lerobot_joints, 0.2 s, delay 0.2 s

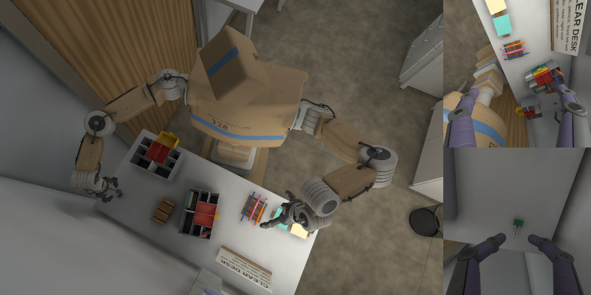R joints 93 46 -112 56 -72 12 105, 452 -491 92, 2 0 -100, 100 -5 2, 36, tips 0 -27 146, 0 26 147. L joints 136 31 -110 91 -84 51 -55, 371 211 384, -9 -27 -96, 90 -43 3, 126, tips 0 75 146, 0 -74 147. Torso joints 534. Base. Camera 489 46 1316, -29 -8 -95, -26 97 0
{"right_j1.pos": 93.2, "right_j2.pos": 46.4, "right_j3.pos": -112.1, "right_j4.pos": 56.3, "right_j5.pos": -72.2, "right_j6.pos": 12.0, "right_j7.pos": 104.7, "right_grip.pos": 29, "right_thumb_x.pos": 0.0, "right_thumb_y.pos": -26.8, "right_thumb_z.pos": 146.2, "right_index_x.pos": 0.0, "right_index_y.pos": 26.0, "right_index_z.pos": 146.6, "left_j1.pos": 136.2, "left_j2.pos": 31.4, "left_j3.pos": -109.5, "left_j4.pos": 91.3, "left_j5.pos": -83.6, "left_j6.pos": 50.8, "left_j7.pos": -55.4, "left_grip.pos": 100, "left_thumb_x.pos": 0.0, "left_thumb_y.pos": 74.6, "left_thumb_z.pos": 146.0, "left_index_x.pos": 0.0, "left_index_y.pos": -74.0, "left_index_z.pos": 146.6, "t1.pos": 534.4, "forward.pos": 0.0, "left.pos": 0.0, "turn_left.pos": 0.0}

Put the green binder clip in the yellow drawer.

{"right_j1.pos": 86.7, "right_j2.pos": 41.1, "right_j3.pos": -110.4, "right_j4.pos": 47.0, "right_j5.pos": -70.0, "right_j6.pos": 12.7, "right_j7.pos": 112.7, "right_grip.pos": 29, "right_thumb_x.pos": 0.0, "right_thumb_y.pos": -26.8, "right_thumb_z.pos": 146.2, "right_index_x.pos": 0.0, "right_index_y.pos": 26.5, "right_index_z.pos": 146.6, "left_j1.pos": 136.2, "left_j2.pos": 31.5, "left_j3.pos": -109.4, "left_j4.pos": 91.5, "left_j5.pos": -83.6, "left_j6.pos": 50.8, "left_j7.pos": -55.3, "left_grip.pos": 100, "left_thumb_x.pos": 0.0, "left_thumb_y.pos": 74.6, "left_thumb_z.pos": 146.0, "left_index_x.pos": 0.0, "left_index_y.pos": -74.0, "left_index_z.pos": 146.6, "t1.pos": 534.3, "forward.pos": 0.1, "left.pos": -0.1, "turn_left.pos": 0.0}
